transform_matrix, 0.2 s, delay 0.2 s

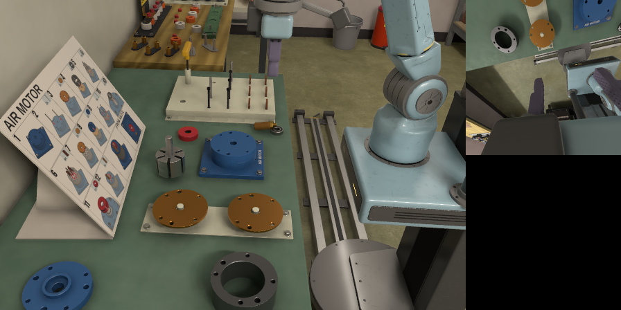R 421 329 316, 0 0 -100, 0 -100 0, 72. Base. Camera 447 932 574, 4 -81 -58, -100 -7 2
matrix: 1.000 0.000 0.001 0.421 0.000 -1.000 0.001 0.329 0.001 -0.001 -1.000 0.316; gripper: 0.072
base: 0.000 0.000 0.000

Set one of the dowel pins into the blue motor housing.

matrix: 1.000 -0.009 0.000 0.433 -0.009 -1.000 0.001 0.292 0.000 -0.001 -1.000 0.299; gripper: 0.024
